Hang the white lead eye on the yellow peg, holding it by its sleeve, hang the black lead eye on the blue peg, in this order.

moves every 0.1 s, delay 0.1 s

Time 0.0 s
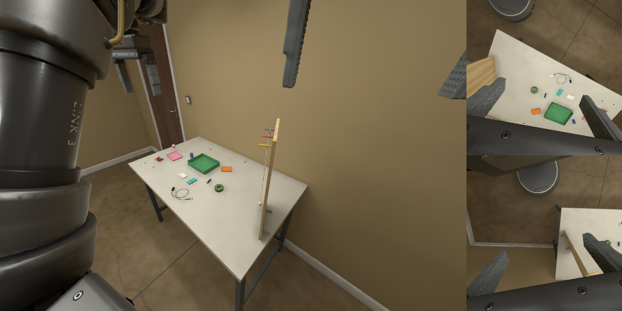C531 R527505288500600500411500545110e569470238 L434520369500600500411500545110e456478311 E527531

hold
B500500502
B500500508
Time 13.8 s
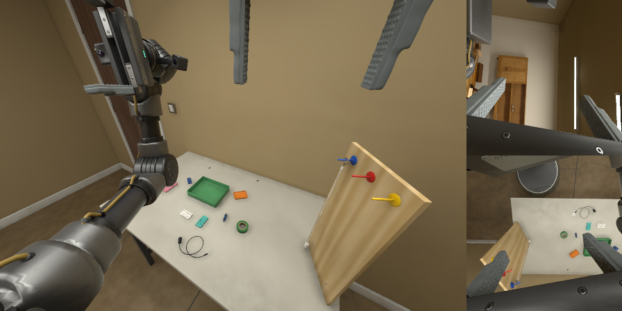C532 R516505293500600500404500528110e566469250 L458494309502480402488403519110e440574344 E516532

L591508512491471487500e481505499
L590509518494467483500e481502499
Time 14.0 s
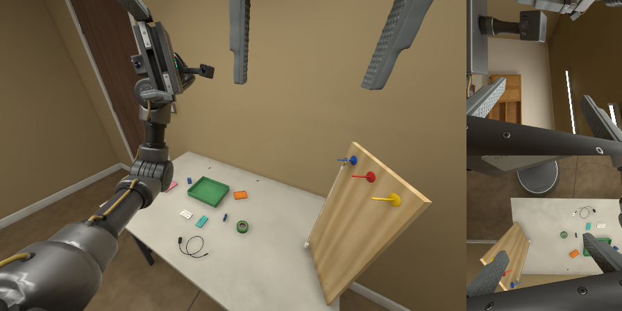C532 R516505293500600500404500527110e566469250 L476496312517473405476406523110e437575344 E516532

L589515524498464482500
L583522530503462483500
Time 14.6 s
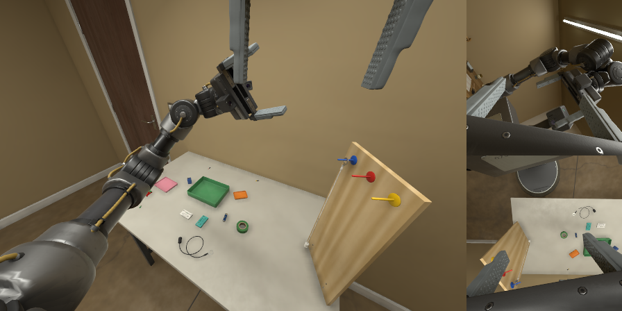C532 R516505293500600500404500527110e566469250 L522513330568468434444419482110e427574343 E516532

L547552541519466493500e485498498
L542551538521469496500e490496499
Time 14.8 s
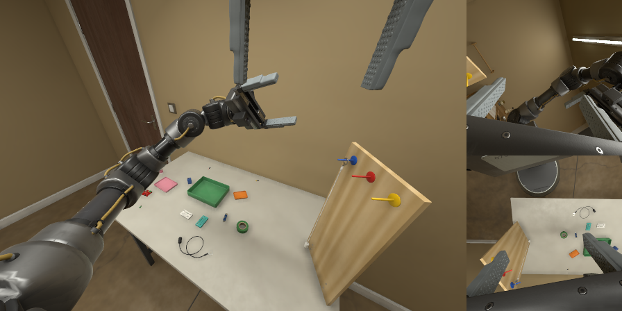C532 R516505293500600500404500527110e566469250 L532524338580471447447426460110e424574343 E516532

L538550532522472498500e495497500
L536548525522476499500e501497501
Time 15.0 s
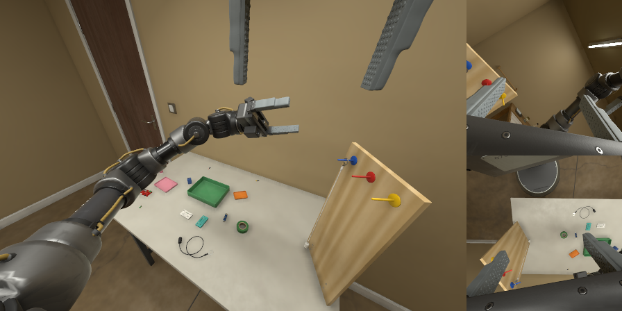C532 R516505293500600500404500528110e566469250 L540534345588477459455434440110e423574343 E516532

L534544517523479499500e504497501
L532540511523482500500e508495502
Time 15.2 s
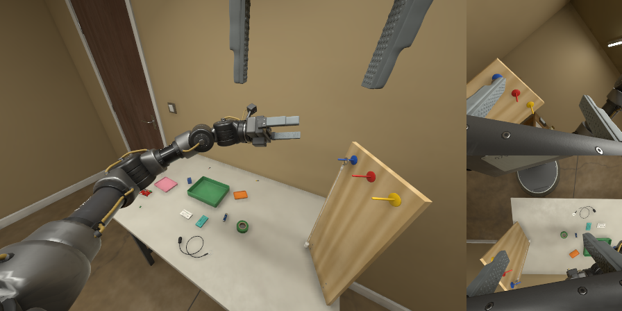C532 R516505293500600500404500528110e566469250 L547544349593482469464444425110e424573343 E516532

L530536506522485501500e509495502
L528532502521488502500e512497502
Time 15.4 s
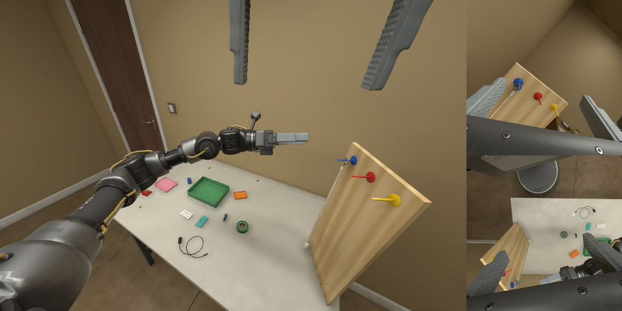C532 R516505293500600500404500528110e566469250 L553551350596486476473456414110e426573344 E516532

L526529499520490502500e513496502
L524526496519492502500e514495502
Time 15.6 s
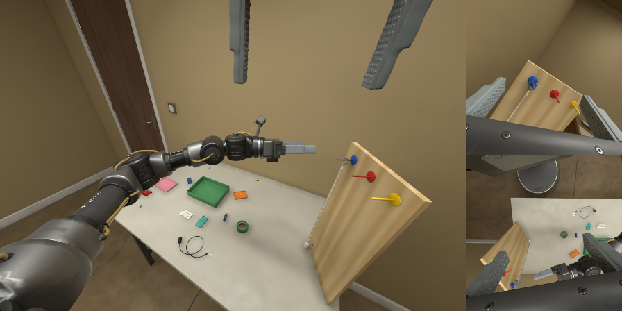C532 R516505293500600500404500528110e566469250 L558557350598491481479469407110e429572344 E516532

L520524496517493502500e513494502
L518521494515494502500
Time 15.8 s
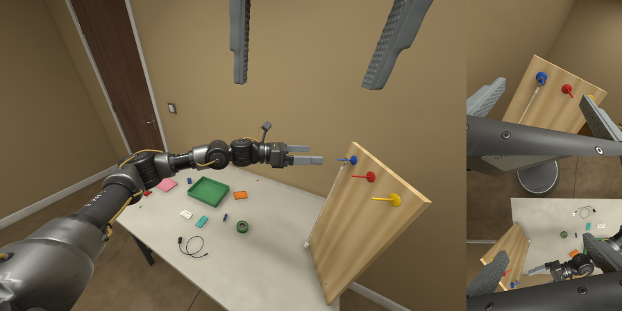C532 R516505293500600500404500528110e566469250 L562562349599494485484480403110e431571344 E516532

L514517495513495502500
L512514495511496502500
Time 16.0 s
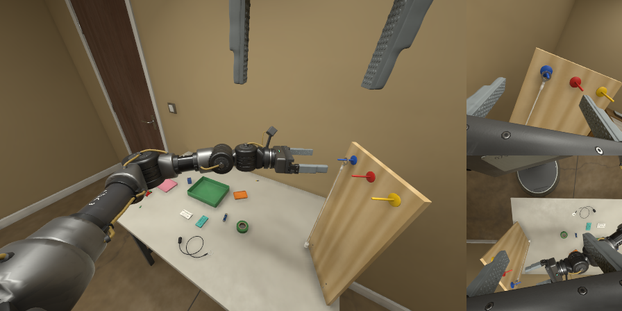C532 R516505293500600500404500528110e566469250 L565566348599496488488489401110e434571345 E516532

L509512496509497502500
L507510497507498502500e506495501
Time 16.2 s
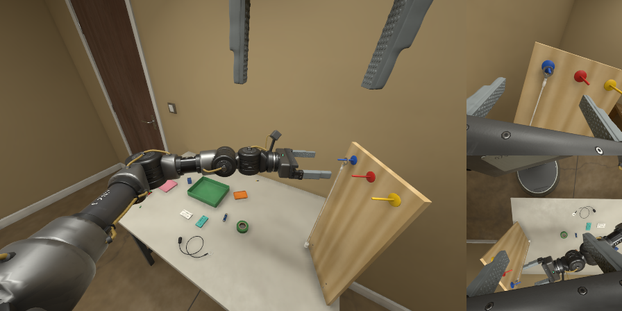C532 R516505293500600500404500528110e566469250 L567568347600498490490495401110e435571345 E516532

L505507498505499501500
L503503499
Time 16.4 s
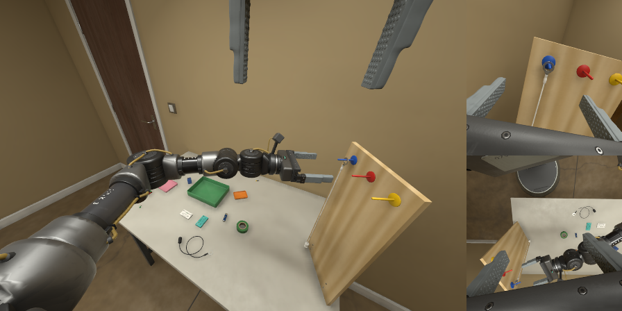C532 R516505293500600500404500528110e566470250 L568570347600500491491499400110e436570345 E516532

hold
L500500500
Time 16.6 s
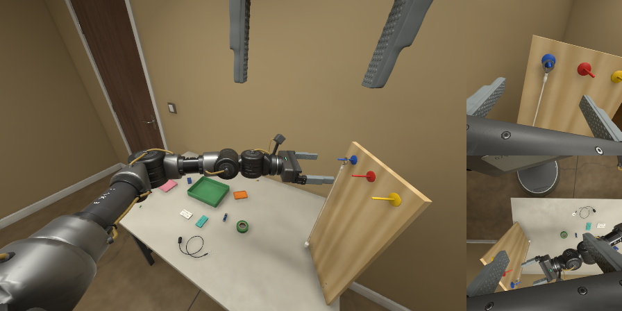C532 R516505293500600500404500528110e566470250 L569570347600500491491500400110e436570345 E516532

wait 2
L502500499500500500460
L504500499500500500460
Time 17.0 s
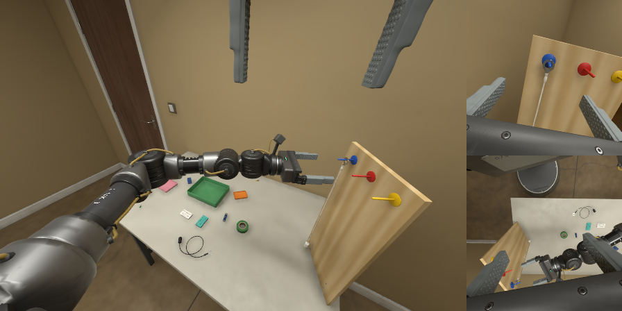C532 R516505293500600500404500528110e566470250 L569570347600500491491500400110e437570345 E516532

L508500499500500500460
L511499498500500500460
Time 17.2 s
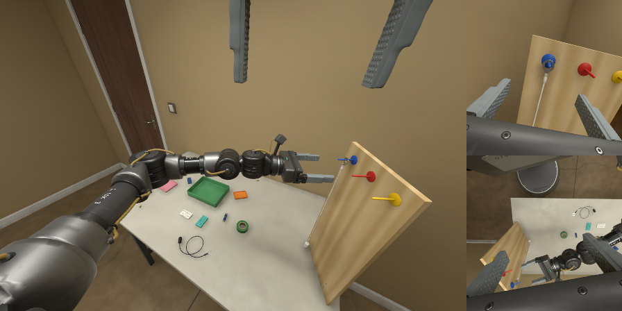C532 R516505293500600500404500528110e566470250 L570570347600500491491500400082e438570345 E516532

L513499497500500500460
L515499497500500500460
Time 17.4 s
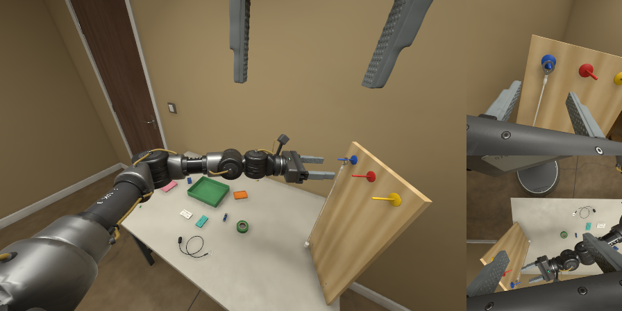C532 R516505293500600500404500528110e566470250 L573570346600500491491500400053e440570345 E516532

L516499498500500500469
L516499498
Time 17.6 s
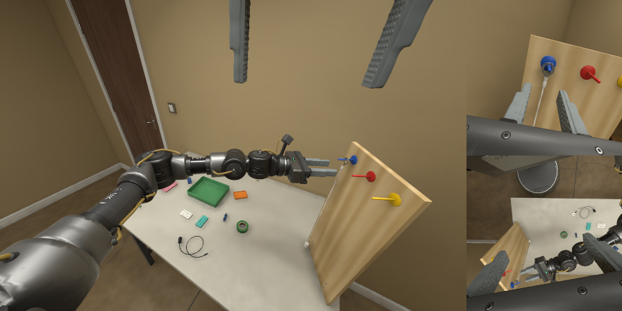C532 R516505293500600500404500528110e566470250 L576570346600500491491500400024e444570345 E516532

L516499498
L516500498
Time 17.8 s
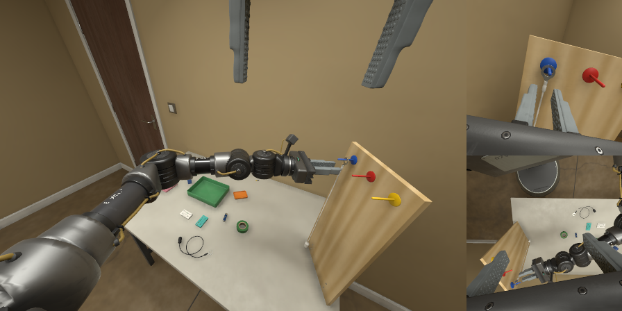C532 R516505293500600500404500528110e566470250 L579570345600500491491500400022e447570344 E516532

L513500499
L509500498
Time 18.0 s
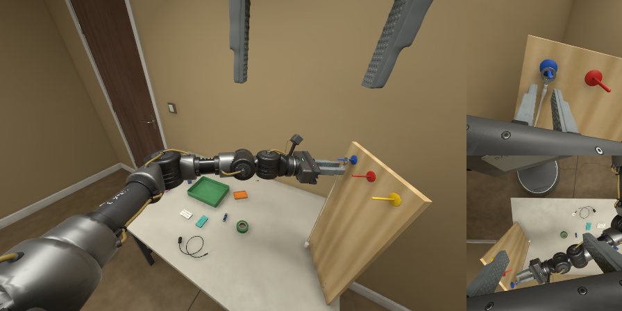C532 R516505293500600500404500528110e566470250 L582570345600500491491500400022e450570344 E516532

hold
hold
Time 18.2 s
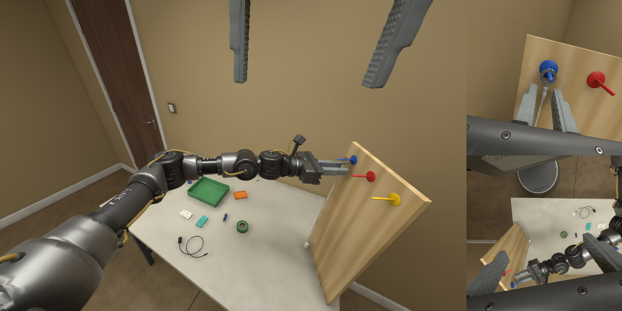C532 R516505293500600500404500528110e566470250 L583570345600500491491500400022e450570344 E516532

hold
L500500500500500500478
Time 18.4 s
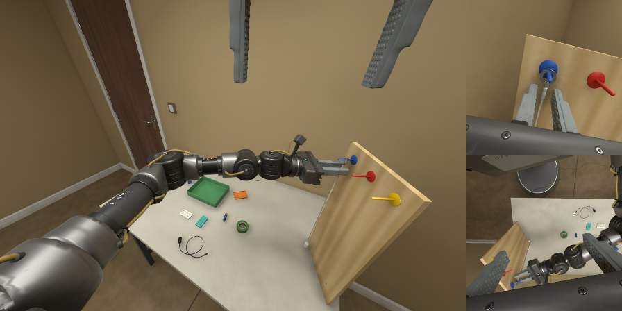C532 R516505293500600500404500528110e566470250 L583570345600500491491500400022e451570344 E516532

hold
hold
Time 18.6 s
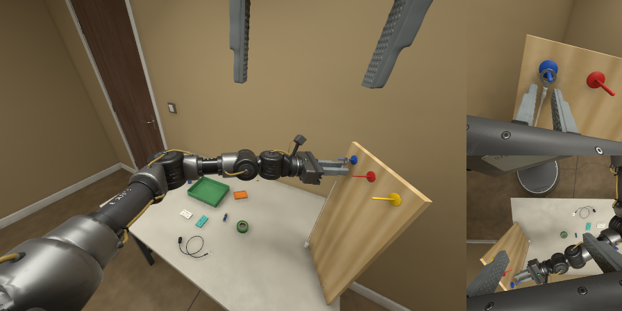C532 R516505293500600500404500528110e566470250 L583570345600500491491500400010e451570344 E516532

hold
hold
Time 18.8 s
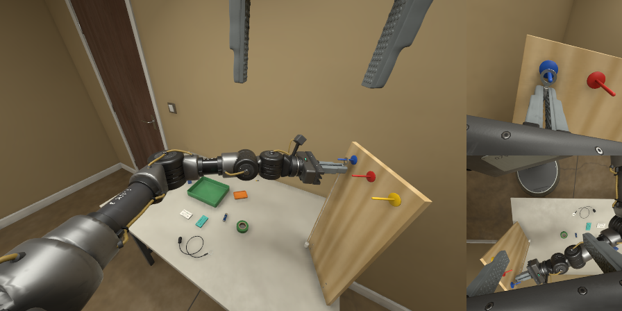C532 R516505293500600500404500528110e566470250 L583570345600500491491500400006e451570344 E516532

hold
hold
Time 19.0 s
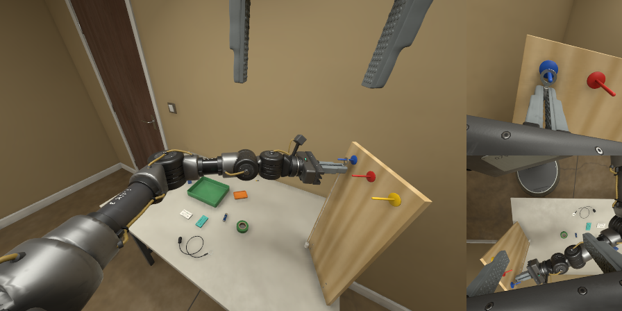C532 R516505293500600500404500528110e566470250 L583570345600500491491500400006e451570344 E516532

hold
L499499500
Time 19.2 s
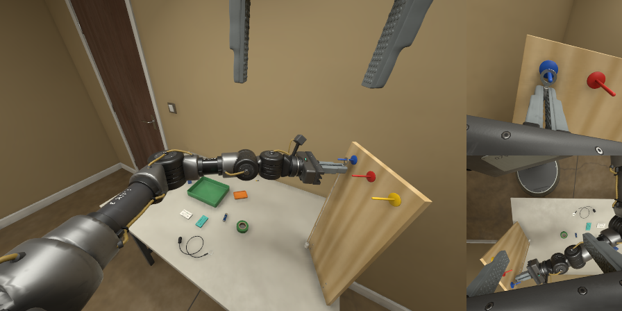C532 R516505293500600500404500528110e566470250 L583570345600500491491500400006e451570344 E516532

L498497500
L494496500
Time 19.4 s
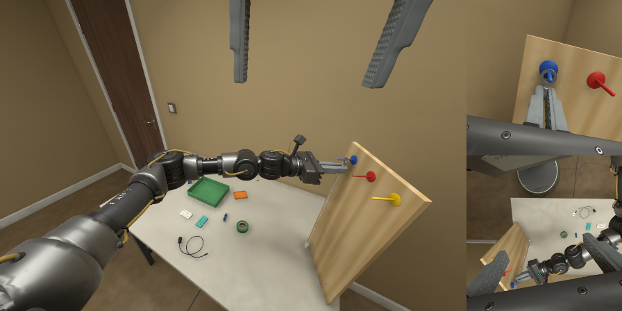C532 R516505293500600500404500528110e566470250 L583570345600500491491500400006e450570344 E516532

L489496500
L484498501
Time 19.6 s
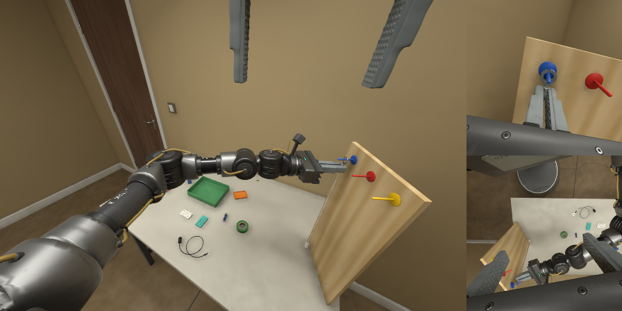C532 R516505293500600500404500528110e566470250 L581569345600500491491500400006e448569344 E516532

L482499501
L483500499
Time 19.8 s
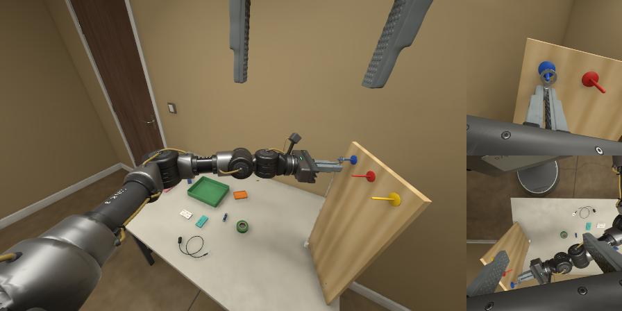C532 R516505293500600500404500528110e566470250 L577569345600500491491500400006e445569345 E516532

L486500495
L490500487
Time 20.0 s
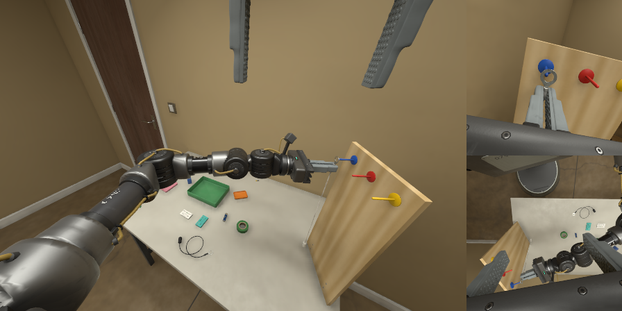C532 R516505293500600500404500528110e566470250 L575569344600500491491500400006e442570345 E516532

L494500479
L497500473e497499500
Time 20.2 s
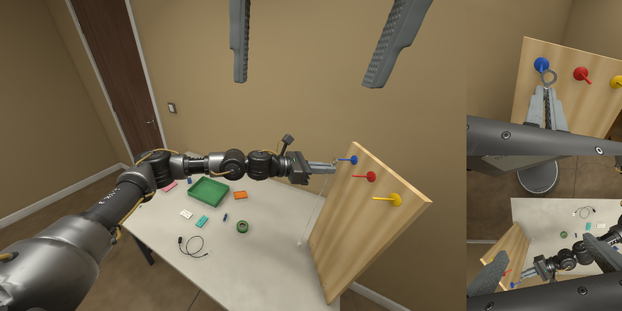C532 R516505293500600500404500528110e566470250 L573569341600500491491500400006e440570345 E516532

L498500471
L498499470
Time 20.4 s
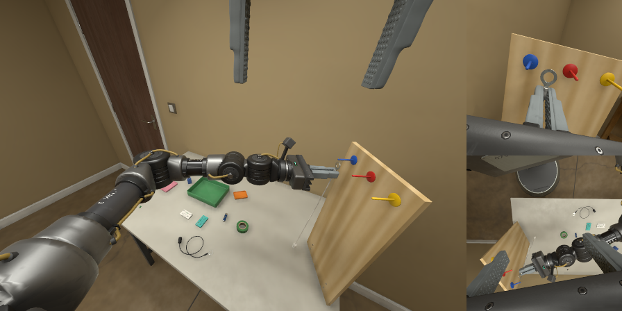C532 R516505293500600500404500527110e566469250 L573569335600500491491500400006e440570345 E516532

L498500469
L499500469
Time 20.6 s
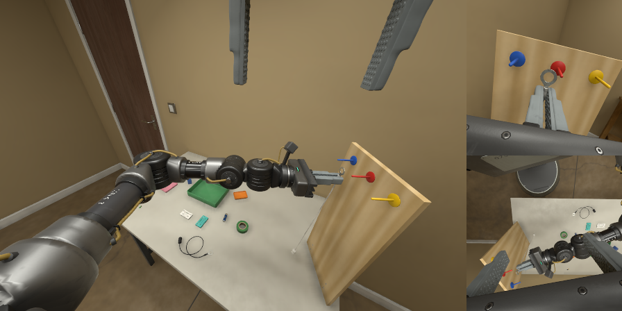C532 R516505293500600500404500527110e566469250 L572569329600500491491500400006e440571345 E516532

L499500469
L499500469
